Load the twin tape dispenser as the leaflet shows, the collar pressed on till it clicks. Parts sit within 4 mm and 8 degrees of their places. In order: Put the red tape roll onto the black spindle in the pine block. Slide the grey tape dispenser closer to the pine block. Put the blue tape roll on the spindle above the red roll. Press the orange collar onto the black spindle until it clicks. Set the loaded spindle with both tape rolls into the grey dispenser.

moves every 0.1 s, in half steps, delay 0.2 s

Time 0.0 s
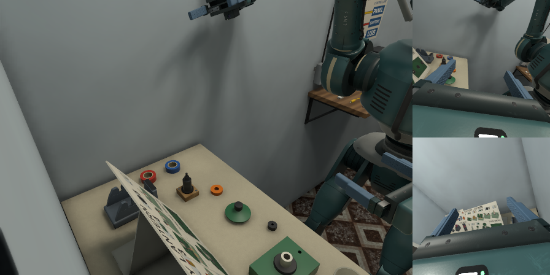C532 R500527440449507414420533550110e583503440 L572583354458507591590493542110e661615315

hold
R498508500
R498522500500502500500
R494546497500508500500
R489572496500516500500
R487588495500522500500
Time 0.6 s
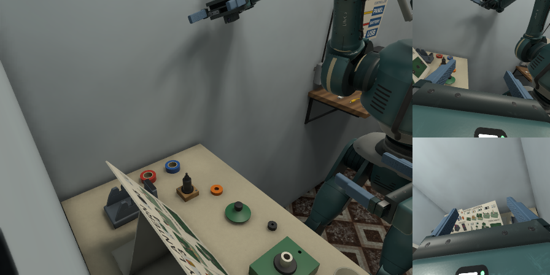C532 R500531440448506415420533551110e582504440 L572583354458507591590493542110e661615315

R486598497500526500500
R486600497502526498500e472526474
R486600497502524498500e467528480
R488600498500522500500e457534480
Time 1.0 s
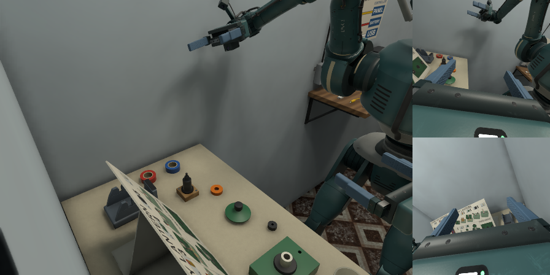C532 R497551439434506425430533564110e577508433 L572583354458507591590493542110e661615315

R488600498500520500500e451540481
R490596498500520500500e450542485
R492592499500518500500e449544488
R494574499500512500500
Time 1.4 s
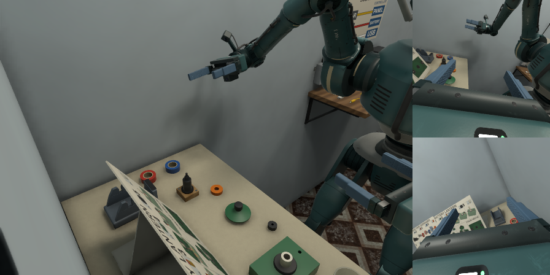C532 R494573439422506437442533575110e568516429 L572583354458507590590493542110e661615315

R494550499500506498500
R496524499
hold
R502500498500500500500
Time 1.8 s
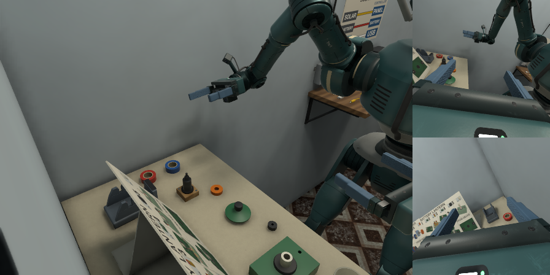C532 R492587438418507444448533579110e559524427 L572583354458507590590493542110e661615315

hold
R500500500
B503501505
B509505519
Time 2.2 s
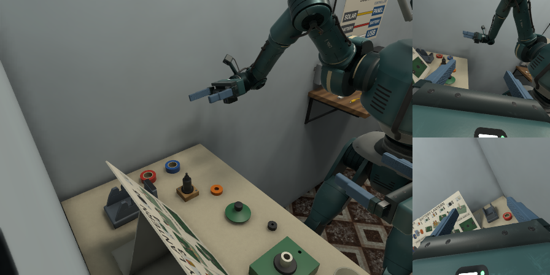C532 R493587438418507444449533579110e558525427 L572583354458507590590493542110e661615315

B517511536
B524516551
B529518560
B530519562
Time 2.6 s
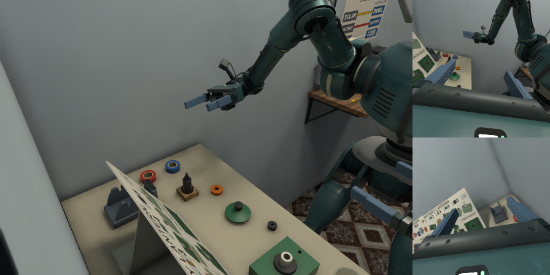C532 R490588421422507437442533575110e557525418 L576583343451507587587493549110e666615311

B528518559
B524515550
B517510537
B508505519
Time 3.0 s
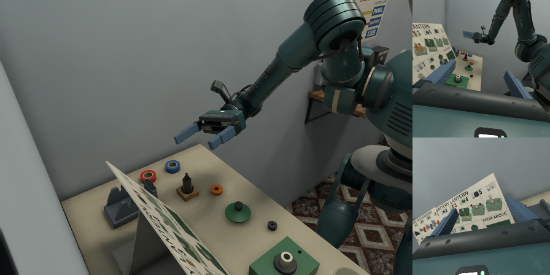C532 R491588376435507424430533563110e557525386 L589584315436507576576493564110e684615301

hold
hold
hold
hold
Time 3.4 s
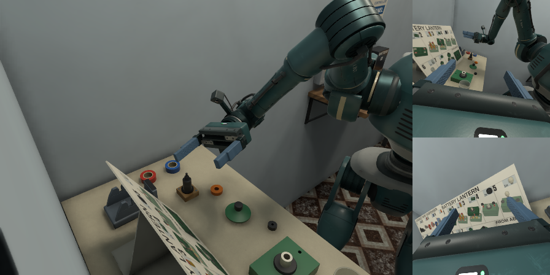C532 R493587364439507421427533559110e558525374 L594583309432507573573493568110e691615299

hold
hold
R494508509500500500462
R486518522502500498500
R470532543511502496500
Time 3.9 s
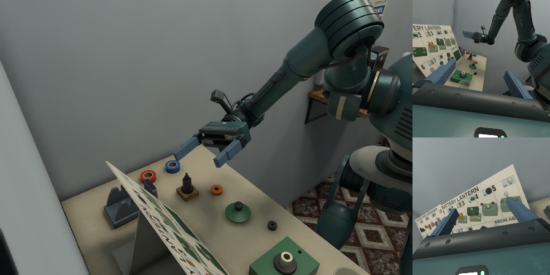C532 R492588365439507421427533559110e558525374 L594583309432507573573493568110e691615299

R458542559518506493500
R452550570524506490500e453530514
R449554576529506489500e452532515
R451556578530506489500e455538512
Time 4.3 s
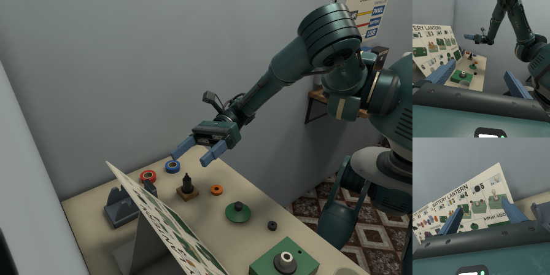C532 R486594373438514423429530563083e550530375 L594583309432507573573493568110e691615299

R451558576530506489500e457542512
R451560574529506489500e456544516
R451562574529506489500e458546517
R453564575529506489500
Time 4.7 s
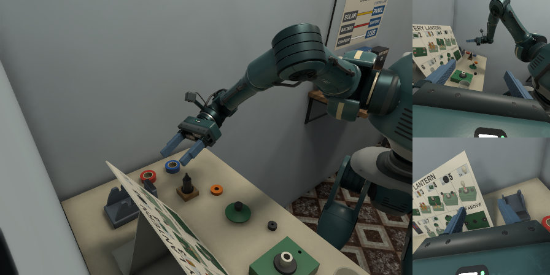C532 R475607390437536431433521572072e540539379 L594583309432507573573493568110e691615299

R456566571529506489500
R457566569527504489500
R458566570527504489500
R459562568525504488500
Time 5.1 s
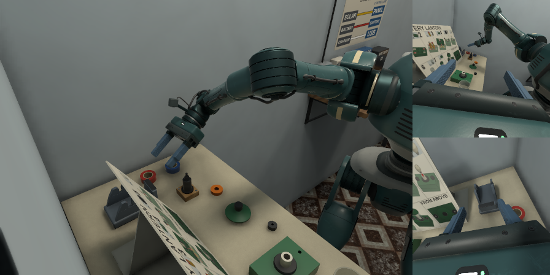C532 R465621406439555444438510578072e530550383 L594583309432507573573493568110e691615299

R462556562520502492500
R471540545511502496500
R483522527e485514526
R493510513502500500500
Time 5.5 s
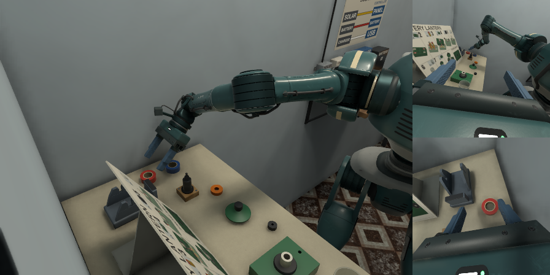C532 R455635421443569456439501579072e523563389 L594583309432507573573493568110e691615299

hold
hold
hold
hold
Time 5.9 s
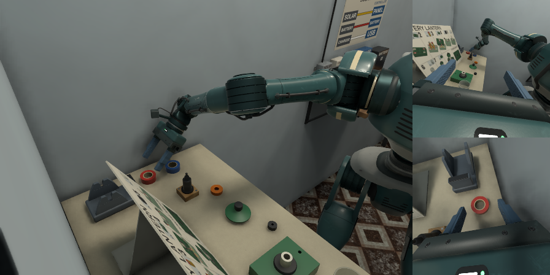C532 R453638425443571457439500580072e521565393 L594583309432507573573493568110e691615299

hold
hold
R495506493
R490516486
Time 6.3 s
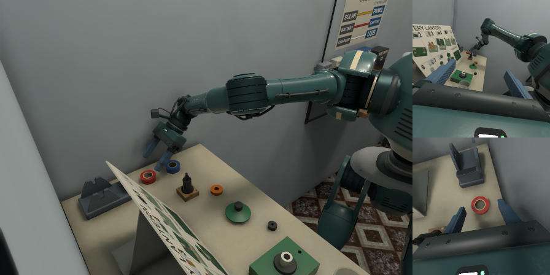C532 R453638425443570457439499580072e521565393 L594583309432507573573493568110e691615299

R485532481500502498500
R483544481
R488540486
R493526493500500500460
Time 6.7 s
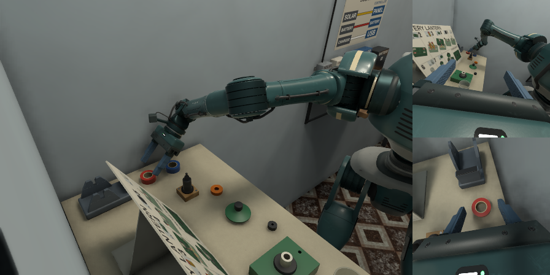C532 R451642422443571458440500580072e521567392 L594583309432507573573493568110e691615299

R496514497500500500460
R500508500500500500460
R500502500500500500460
R500500500500500500460
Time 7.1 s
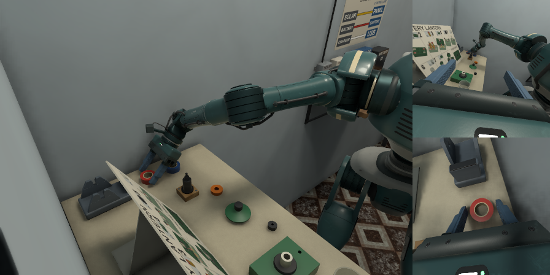C532 R449648420444571458440500580064e521571393 L594583309432507573573493568110e691615299

R500500500500500500490
R500500500500500500490
R500500500500500500490
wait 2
R502486500
R504468499
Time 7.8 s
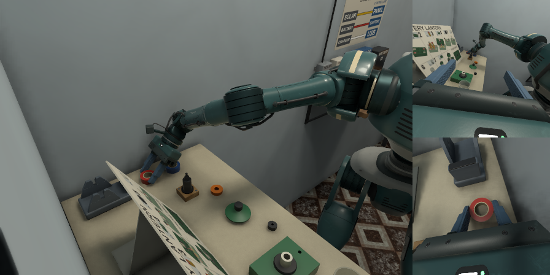C532 R449649420444571458440500580050e521571393 L594583309432507573573493568110e691615299

R511442494
R518420489
R527408485e526436470
R534406482e532432469
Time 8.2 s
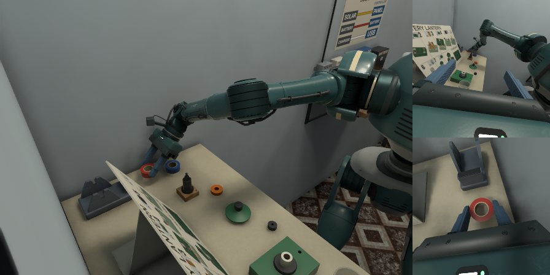C532 R451639419444571458440500580050e522567390 L594583309432507573573493568110e691615299

R545414476
R556428472
R570462464
R578504462500498500500
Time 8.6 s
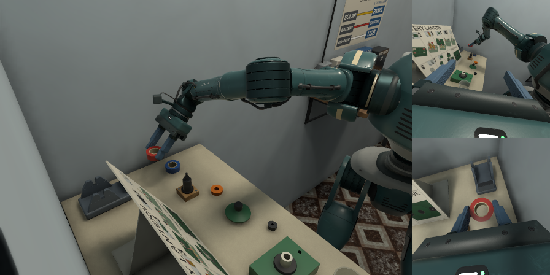C532 R460620415443571458440500580050e530553383 L594583309432507573573493568110e691615299

R576536463
R567548468e528510471
R550534475
R534512484
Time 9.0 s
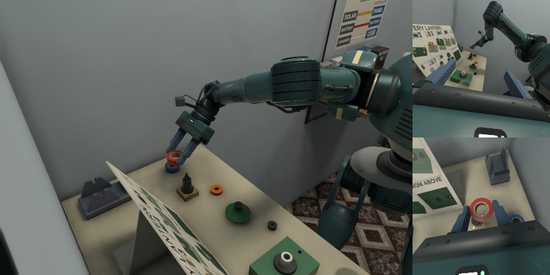C532 R477621407443571458440500580050e540549372 L594583309432507573573493568110e691615299

R518502493
R505500497
hold
hold
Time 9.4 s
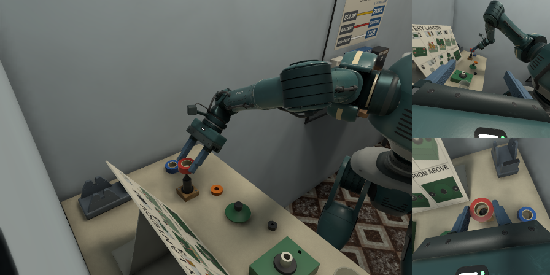C532 R483624404444571457440500580050e544550369 L594583309432507573573493568110e691615299

hold
R498512500
R498524498
R498532498
R498538498
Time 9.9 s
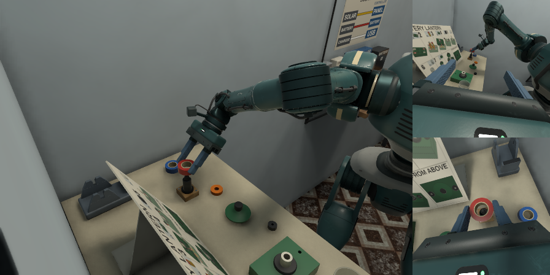C532 R482626404444571457440500580050e544551368 L594583309432507573573493568110e691615299

R498538498
R500536500e487520506
R502542500e484522509
R500544500
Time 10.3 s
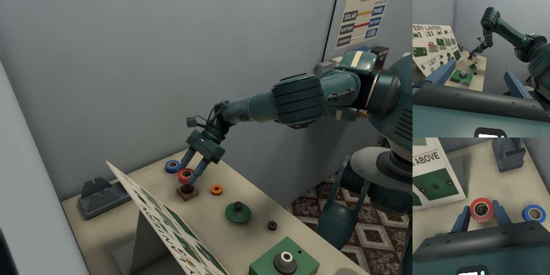C532 R482634403444571457440500580050e542556368 L594583309432507573573493568110e691615299

R500536500
R500524500
R502512500
hold
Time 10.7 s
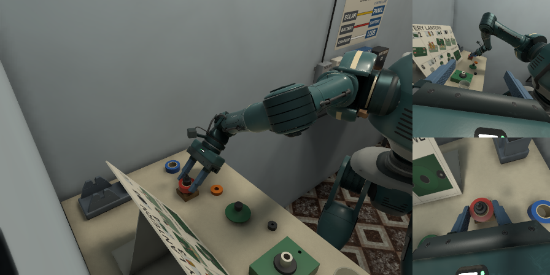C532 R482643403444571457440500580050e539561370 L594583309432507573573493568110e691615299

hold
hold
R500502500500500500514
hold
hold
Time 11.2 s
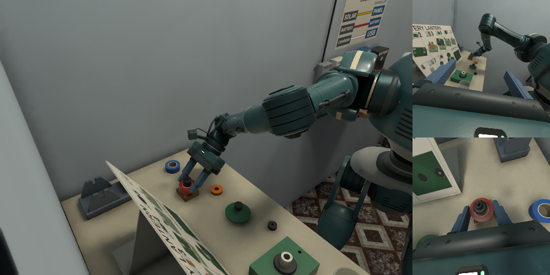C532 R482643403443570457440500580050e538563370 L594583309432507573573493568110e691615299

hold
R500492500
R502482502
R491464502500500500530
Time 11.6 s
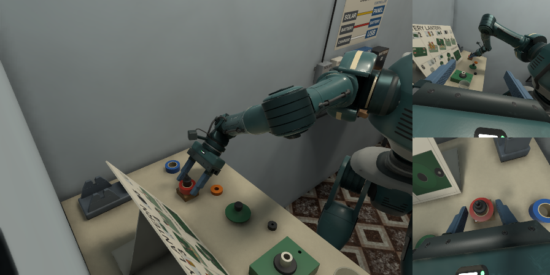C532 R482643403443571457440500580064e538563370 L594583309432507573573493568110e691615299

R470444498498500502500
R448436496e500458510
R432438493498500502500e495462515
R420446491497500504500e491476517
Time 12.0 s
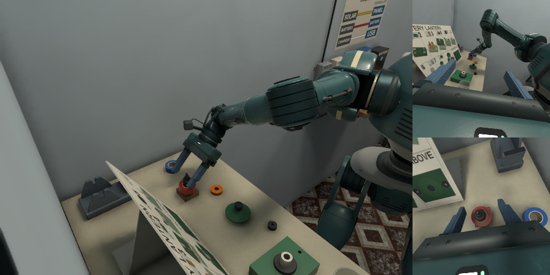C532 R478634403443570457440500580077e539558370 L594583309432507573573493568110e691615299

R412460490e484488521
R407478489500500502500
R405494488497500504500
R404510490
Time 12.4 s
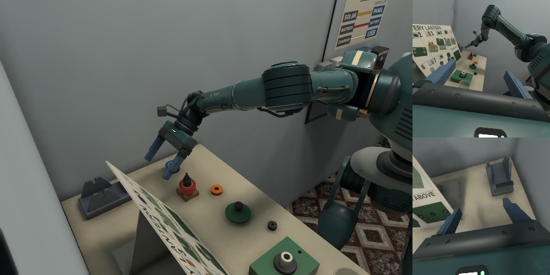C532 R462624402442569456440500580094e537552374 L594583309432507573573493568110e691615299

R406524491499502504500
R412530490499502504500
R416530490497502504500
R430522493
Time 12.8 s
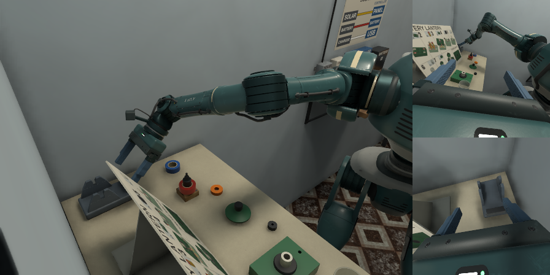C532 R439626399441567455440500580094e529559382 L594583309432507573573493568110e691615299

R454510495
R476502498
R490500498
hold
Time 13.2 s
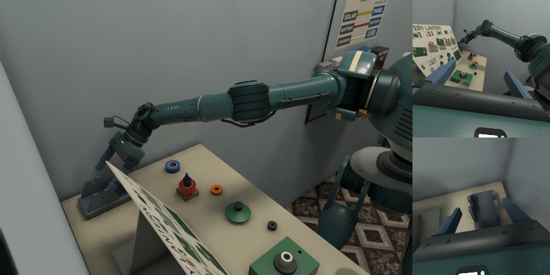C532 R426630397440566455440500580094e522567390 L594583309432507573573493568110e691615299

hold
hold
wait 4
R500500502
hold
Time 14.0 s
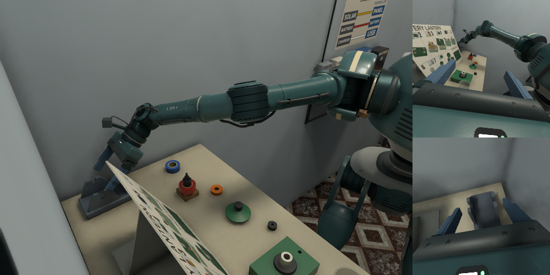C532 R425630397440566455440500580094e522568391 L594583309432507573573493568110e691615299

hold
hold
R496510497
R491522492500498500500
R486540489500498502500
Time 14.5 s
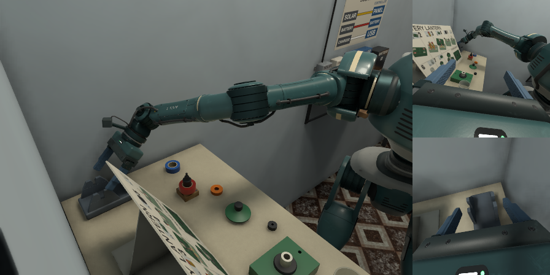C532 R425630397440566455440500580094e522568391 L594583309432507573573493568110e691615299

R484550489
R489544494
R496530497500500500460
R500516500500500500460
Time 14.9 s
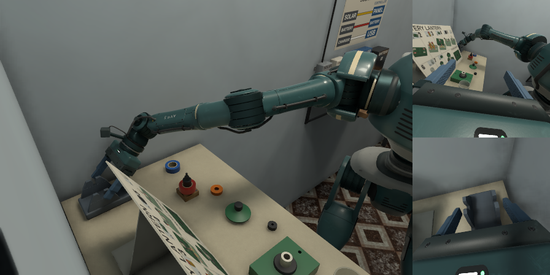C532 R422638395440566454439500580094e520575393 L594583309432507573573493568110e691615299

R500508500500500500460
R500502500500500500460
R500500500500500500460
R500500502500500500490
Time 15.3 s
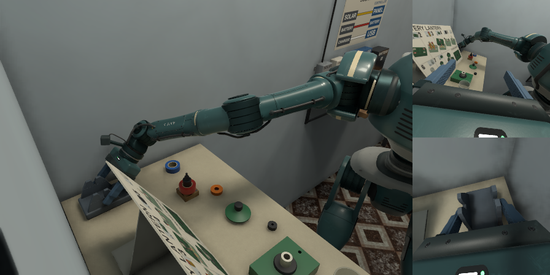C532 R422642395440566454439500580076e520578395 L594583309432507573573493568110e691615299

R500500502500500500490
R500500502500500500490
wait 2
R502488498
R507480497500502500500
R512478490500512500500e512470470
R516484489500522502500
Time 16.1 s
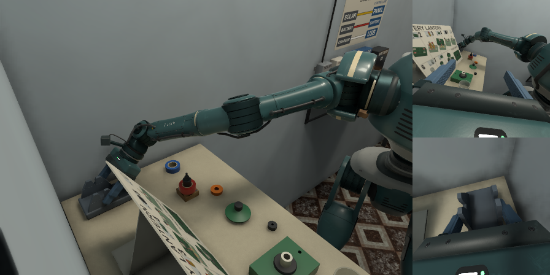C532 R422642395440566455439500580073e520578394 L594583309432507573573493568110e691615299

R519486487500528502500
R520490490500532500500
R520494490498532500500
R520498492498530500500
